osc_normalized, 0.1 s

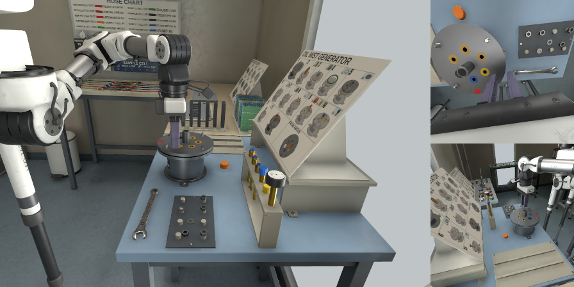R 551 8 983, 0 0 -100, -8 -100 0, 21. Camera 485 -579 1237, 26 88 -40, 96 -26 5

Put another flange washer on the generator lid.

[-0.005, -0.146, -0.027, 0.000, 0.000, 0.000, 0.61]
